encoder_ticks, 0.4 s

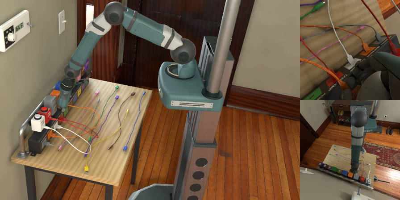R joints 5 59 95 8 -93, 628 -82 127, 22 -62 -75, 21 78 -59, 0, tips 19 34 107, 22 54 107, 6 45 63. Torso joints 856. Base. Camera 363 1462 1216, -10 -83 -55, -99 4 11
2103,2722,3125,2136,990,0,19,34,107,22,54,107,6,45,63,856,0,0,2048

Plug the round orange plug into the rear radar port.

2103,2723,3124,2124,962,0,20,59,90,24,34,91,6,45,63,856,0,0,2048
